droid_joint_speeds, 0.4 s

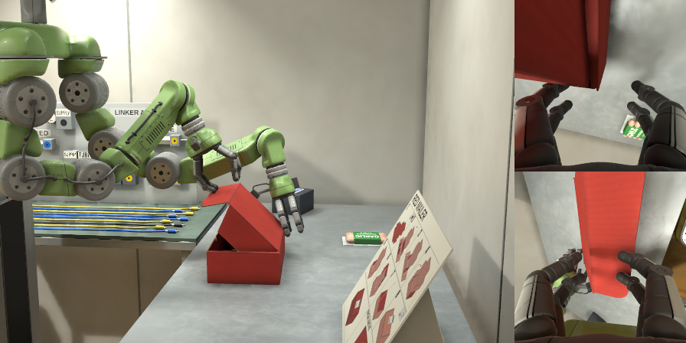R joints -41 -9 78 65 103 143 -26, 496 54 218, 48 -1 -88, -88 2 -48, 51, tips 18 -34 147, 18 33 147, -18 33 147, -18 -34 147. L joints -1 23 31 58 151 116 55, 678 147 70, 30 -17 -94, 2 98 -18, 90, tips 19 53 147, 18 -53 147, -18 -53 147, -18 53 147. Torso joints 680. Base. Camera 701 -1568 531, -7 98 -17, 100 7 -1

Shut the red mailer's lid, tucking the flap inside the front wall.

[0.02, -0.06, -0.23, 0.11, 0.17, -0.07, 0.12, 0.58, 0.000, 0.000, 0.000, 0.000, 0.000, 0.000, 0.000, 0.000, 0.000, 0.000, 0.000, 0.000, 0.00, 0.00, 0.00, 0.00, 0.00, 0.00, 0.00, 0.29, 0.000, 0.000, 0.000, 0.000, 0.000, 0.000, 0.000, 0.000, 0.000, 0.000, 0.000, 0.000, 0.000, 0.000, 0.000, 0.000]
